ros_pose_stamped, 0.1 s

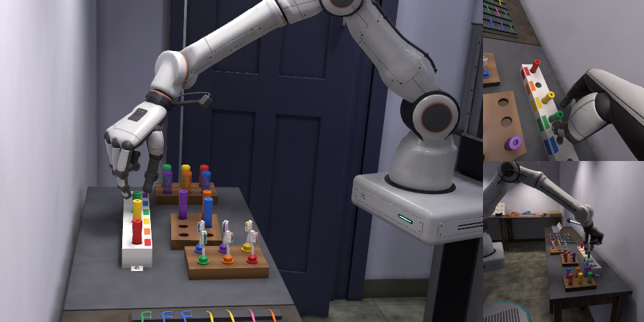R 720 -193 102, 0 0 -100, 92 39 0, 22, tips 21 35 177, 22 95 178, 9 63 95, -14 58 84, -31 56 76. Base. Camera 1148 1167 588, -43 -86 -28, -90 44 6
pose: {position: {x: 0.7195, y: -0.1933, z: 0.1016}, orientation: {x: -0.551, y: -0.835, z: -0.002, w: 0.001}}
gripper: {position: 0.0224}
thumb: {thumb_x: 0.0212, thumb_y: 0.0354, thumb_z: 0.1767}
index: {index_x: 0.0218, index_y: 0.0954, index_z: 0.1783}
middle: {middle_x: 0.0095, middle_y: 0.0627, middle_z: 0.0948}
ring: {ring_x: -0.0140, ring_y: 0.0577, ring_z: 0.0840}
little: {little_x: -0.0307, little_y: 0.0564, little_z: 0.0762}
base: {forward: 0.0000, left: 0.0000, turn_left: 0.000}

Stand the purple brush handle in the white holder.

pose: {position: {x: 0.6903, y: -0.1878, z: 0.1262}, orientation: {x: -0.551, y: -0.835, z: -0.002, w: 0.001}}
gripper: {position: 0.0252}
thumb: {thumb_x: 0.0212, thumb_y: 0.0333, thumb_z: 0.1767}
index: {index_x: 0.0216, index_y: 0.0983, index_z: 0.1782}
middle: {middle_x: 0.0085, middle_y: 0.0636, middle_z: 0.1006}
ring: {ring_x: -0.0140, ring_y: 0.0578, ring_z: 0.0892}
little: {little_x: -0.0299, little_y: 0.0557, little_z: 0.0811}
base: {forward: -0.0002, left: -0.0002, turn_left: 0.000}
